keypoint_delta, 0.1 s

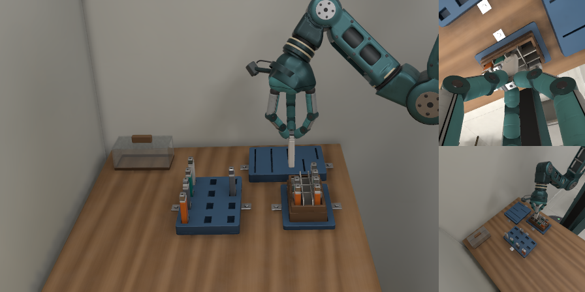R 120 513 1110, -1 100 -4, 89 3 45, 9, tips 0 -14 152, 10 6 150, -11 6 152. Base. Camera 686, -2 44 90, 100 6 0

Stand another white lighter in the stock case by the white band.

R507503499510501503495500495t500514493i485491491m518490488 B500500500
